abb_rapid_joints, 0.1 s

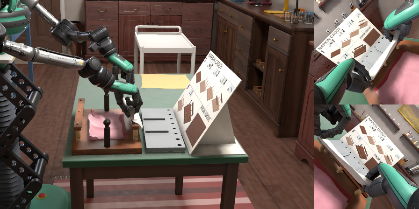R joints 25 74 -51 108 31 -28 40, 471 -324 877, 22 -3 -97, 94 26 21, 0, tips 13 35 125, 20 48 121, 4 49 121, -10 38 59, -21 37 55. L joints 46 4 -65 86 17 -75 47, 450 -134 899, -2 -2 -100, -93 36 1, 0, tips 12 -36 125, 21 -47 121, 4 -49 120, -10 -38 58, -21 -37 55. Torso joints 324. Base. Camera 373 -1683 1406, 13 93 -34, 99 -13 3
T_ROB_R: MoveAbsJ [25.4,74.4,-50.6,107.8,31.4,-28.2,40.1], vmax, fine, tool0;
T_ROB_R: g_MoveTo 0.0;
T_ROB_R: Set_thumb [13.1,34.8,125.1];
T_ROB_R: Set_index [20.2,48.0,120.8];
T_ROB_R: Set_middle [4.2,49.1,120.6];
T_ROB_R: Set_ring [-9.8,37.8,58.8];
T_ROB_R: Set_little [-21.2,37.4,54.7];
T_ROB_L: MoveAbsJ [46.4,3.7,-65.3,86.0,17.1,-75.1,47.1], vmax, fine, tool0;
T_ROB_L: g_MoveTo 0.0;
T_ROB_L: Set_thumb [11.5,-35.9,124.6];
T_ROB_L: Set_index [20.5,-47.1,120.7];
T_ROB_L: Set_middle [4.2,-49.2,120.3];
T_ROB_L: Set_ring [-10.2,-38.1,58.2];
T_ROB_L: Set_little [-21.3,-37.3,54.7];
Set_torso [324.4];
Set_base [0.0,0.0,0.0];

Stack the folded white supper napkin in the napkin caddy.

T_ROB_R: MoveAbsJ [23.1,75.3,-49.9,109.1,26.8,-27.4,43.8], vmax, fine, tool0;
T_ROB_R: Set_thumb [13.6,38.1,124.3];
T_ROB_R: Set_index [20.5,46.0,119.6];
T_ROB_R: Set_middle [4.3,48.5,120.0];
T_ROB_R: Set_ring [-9.9,37.9,58.9];
T_ROB_R: Set_little [-20.6,37.2,55.1];
T_ROB_L: MoveAbsJ [45.7,4.1,-65.9,87.1,17.2,-75.9,48.0], vmax, fine, tool0;
T_ROB_L: Set_thumb [12.2,-38.3,124.0];
T_ROB_L: Set_index [20.6,-45.4,118.9];
T_ROB_L: Set_middle [4.3,-48.4,119.8];
T_ROB_L: Set_ring [-10.3,-37.7,58.8];
T_ROB_L: Set_little [-20.4,-37.1,55.0];
Set_base [0.0,-0.1,0.0];
